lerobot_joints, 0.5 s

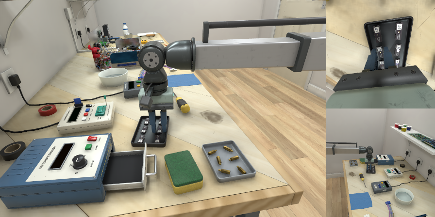R joints -33 91 213 216 0 -91 89, 827 510 20, 0 0 -100, 83 56 0, 21. Camera 498 894 365, 55 -68 -49, -80 -60 -7
{"j1.pos": -33.3, "j2.pos": 91.1, "j3.pos": 213.1, "j4.pos": 215.8, "j5.pos": 0.1, "j6.pos": -91.0, "j7.pos": 89.0, "grip.pos": 23}

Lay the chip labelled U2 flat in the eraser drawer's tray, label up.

{"j1.pos": -33.3, "j2.pos": 91.0, "j3.pos": 213.2, "j4.pos": 216.0, "j5.pos": 0.1, "j6.pos": -90.9, "j7.pos": 89.0, "grip.pos": 18}
